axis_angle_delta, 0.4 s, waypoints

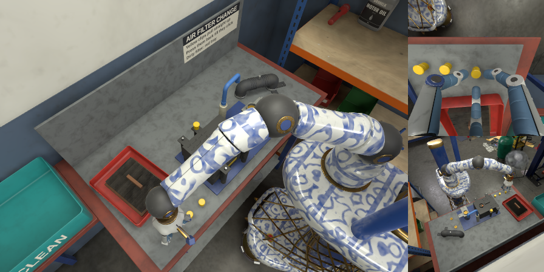R 357 506 891, 0 0 -100, 50 87 0, 33, tips 0 -25 146, 21 12 146, -21 13 147. Base. Camera 161 576 1725, 36 -39 -85, -73 -69 1

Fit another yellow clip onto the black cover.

position: 0.5 0.0 -3.9; rotation: -0.27 -0.63 -0.73 0.6; gripper: 3.4; index: 0.0 0.0 0.0; middle: 0.0 0.0 0.0
base: 0.0 0.0 0.0
